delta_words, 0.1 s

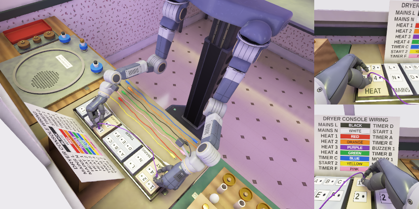R -228 844 543, 17 78 -60, -87 -17 -46, 0, tips 21 40 123, 19 56 126, 6 45 62, -10 43 56, -22 42 51. L 57 839 302, -49 80 34, 51 -4 86, 8, tips 15 -31 125, 16 -64 125, 6 -43 74, -10 -40 66, -22 -39 59. Base. Camera 920, 5 78 63, 100 -7 0

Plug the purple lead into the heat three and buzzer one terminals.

R right 1 down 7 tipaway 1t496508498i499487496m500499503r500499501l500500501 L left 1 near 1 tipaway 0 open 2t500502500i500499500m500500500r500500500l501501499 B500500500
